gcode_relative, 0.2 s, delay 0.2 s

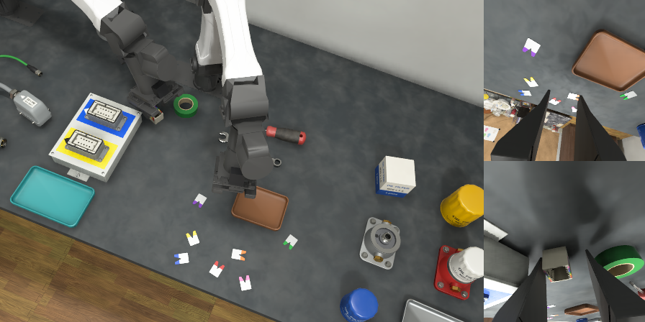R 205 219 17, 12 39 -91, -92 38 4, 51. L 359 480 99, 37 7 -93, -25 97 -3, 35. Camera 770 551 998, -46 -7 -88, -35 93 11

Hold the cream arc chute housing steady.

T1 G91 G1 X1.9 Y-4.8 Z18.0 A3.8 B-2.7 C-0.7 S50.6
